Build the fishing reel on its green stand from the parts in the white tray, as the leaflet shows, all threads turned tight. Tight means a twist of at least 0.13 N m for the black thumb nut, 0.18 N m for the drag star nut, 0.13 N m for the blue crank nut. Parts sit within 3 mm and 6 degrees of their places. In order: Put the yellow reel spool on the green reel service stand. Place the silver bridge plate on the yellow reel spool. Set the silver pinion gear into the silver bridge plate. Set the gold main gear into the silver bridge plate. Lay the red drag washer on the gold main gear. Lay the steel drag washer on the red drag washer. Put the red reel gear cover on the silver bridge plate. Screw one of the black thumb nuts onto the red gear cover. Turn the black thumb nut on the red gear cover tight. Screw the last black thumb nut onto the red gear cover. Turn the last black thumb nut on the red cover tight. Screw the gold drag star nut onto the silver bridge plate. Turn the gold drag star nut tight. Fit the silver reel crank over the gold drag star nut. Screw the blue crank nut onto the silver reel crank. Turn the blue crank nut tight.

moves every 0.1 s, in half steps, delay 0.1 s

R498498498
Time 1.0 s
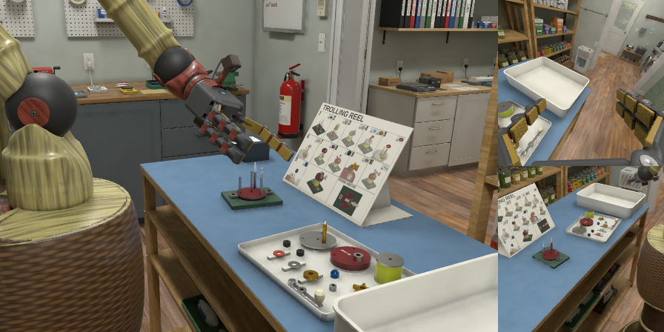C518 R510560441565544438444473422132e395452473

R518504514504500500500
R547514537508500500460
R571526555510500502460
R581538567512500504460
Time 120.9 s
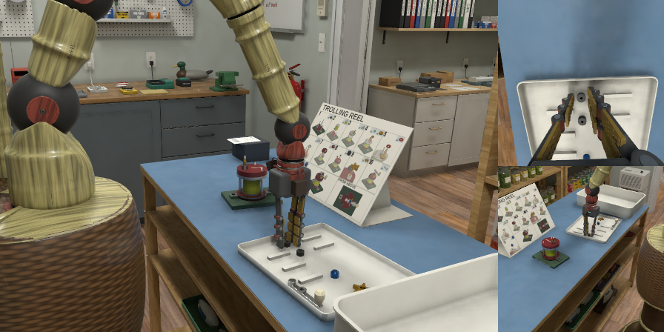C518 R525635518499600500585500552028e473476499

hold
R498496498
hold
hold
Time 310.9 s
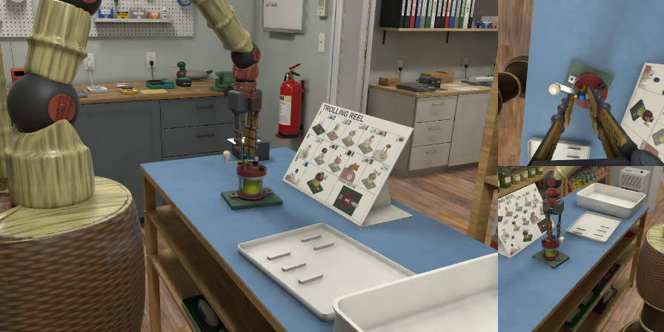C518 R499601593501600499575500566029e446466528

hold
hold
hold
hold
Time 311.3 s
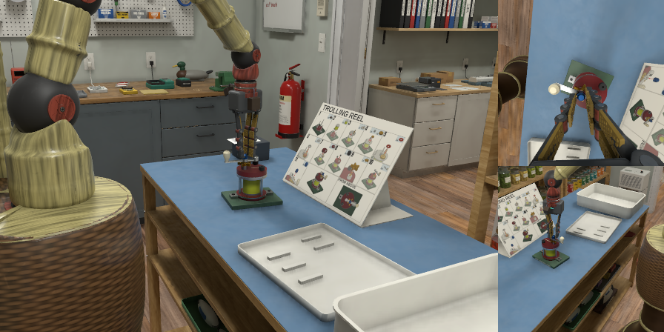C518 R499601593501600500575500566018e446466528

hold
hold
hold
hold
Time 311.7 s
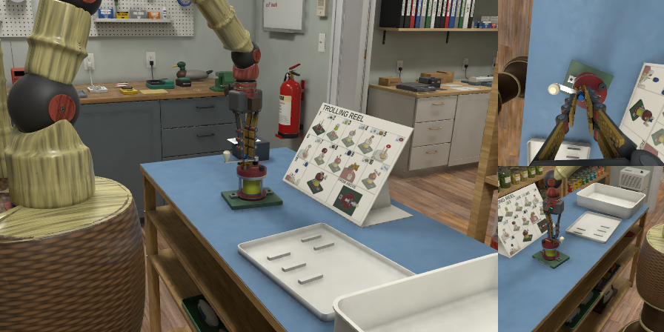C518 R499601593501600500575500566017e446466528

hold
R498498496500504502500
R498498496500510502500
R498498496500524500500
R498498496500538500500
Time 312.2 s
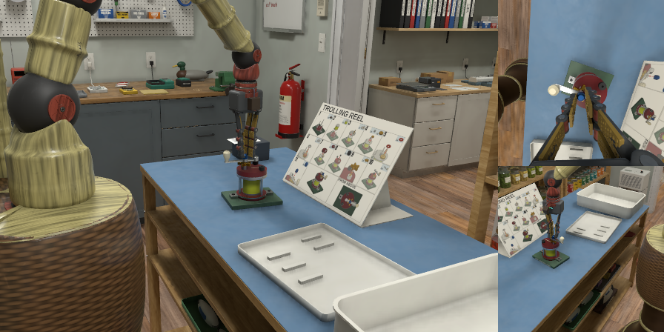C518 R499601593500600500579500562017e446466528

R498496496500534500500
R500496494500522500500
R500496494498512500500
R500496494498508500500
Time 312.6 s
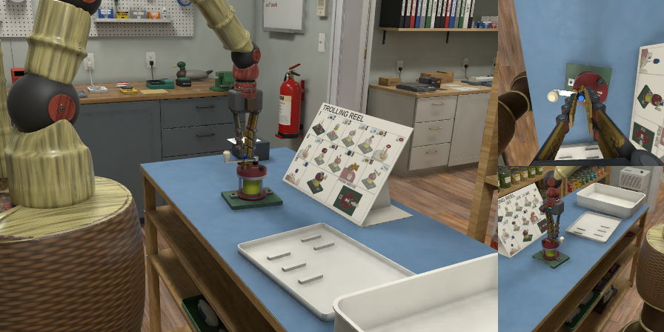C518 R498601594500600500590500544017e446466528

hold
R500496494500502500500
R500496494500502500500
hold
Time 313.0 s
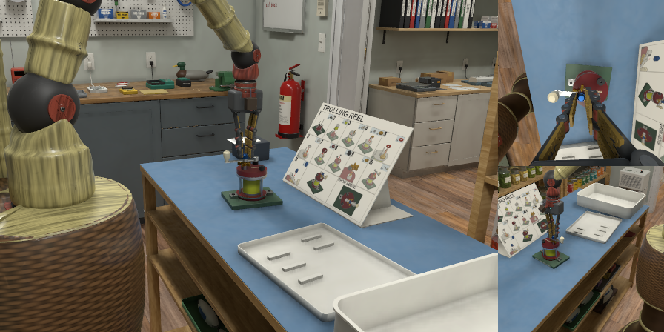C518 R498601594500600499591500542016e446466528

hold
R500496494500502500510
R500496494500502500509
hold
hold
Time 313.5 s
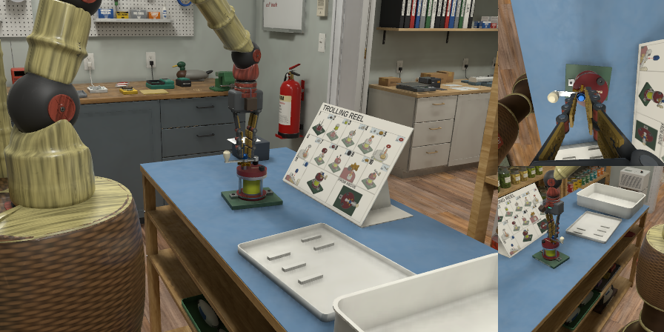C518 R498601594500600500591500541016e446466528

hold
hold
hold
hold
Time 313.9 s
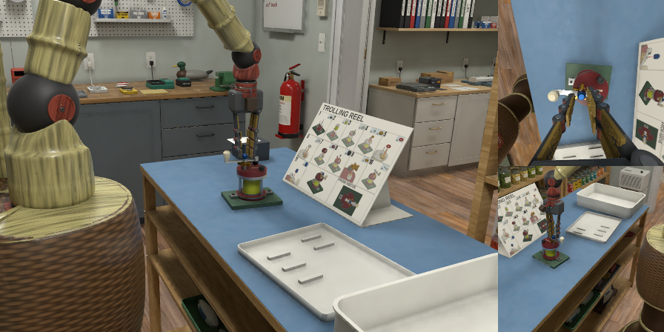C518 R499600593500600500591500541026e446466528

R500488498
R500472498
R498452496500498500535
R498436496
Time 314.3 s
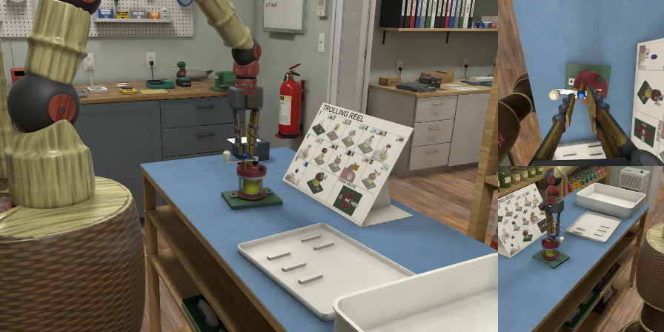C518 R499597593500600499591500541026e446465527

R498430496500500500500
R500430498
R500436498
R500446498
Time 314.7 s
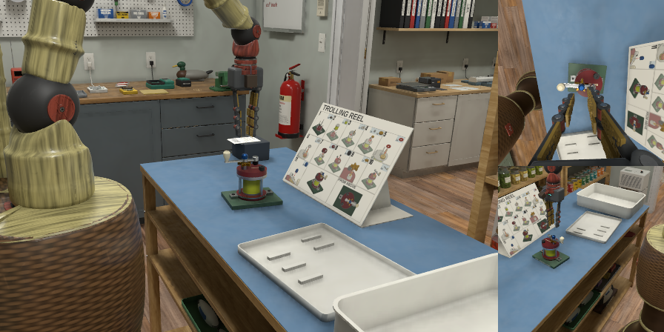C518 R498583593500600500591500542029e442460523

R500462496
R500474498
R500484498
hold
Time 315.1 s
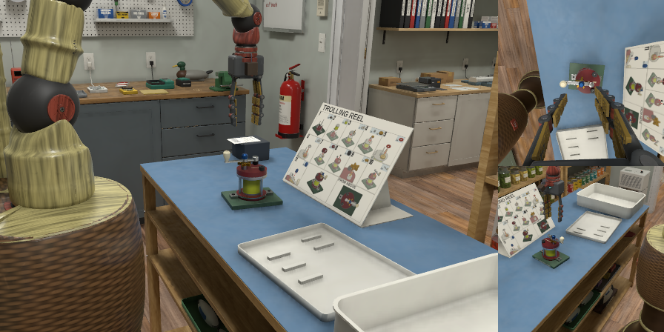C518 R498576593500600499591500542061e440457521

R498496496
hold
hold
hold
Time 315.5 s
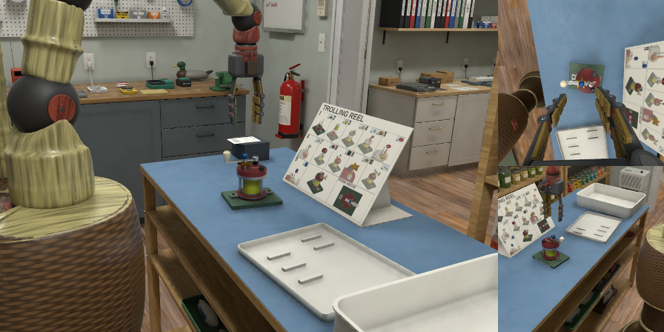C518 R498576593500600499591500542061e440457520

hold
hold
hold
hold
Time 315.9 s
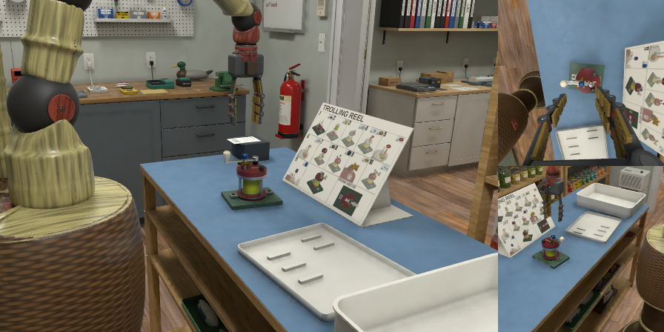C518 R498576593500600499591500542061e440457520

hold
hold
hold
hold
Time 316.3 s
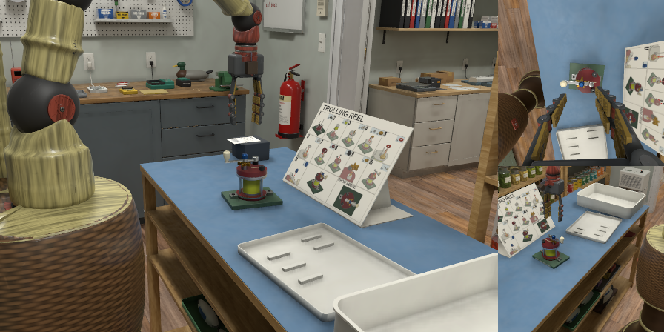C518 R498576593500600499591500542061e440457520

done
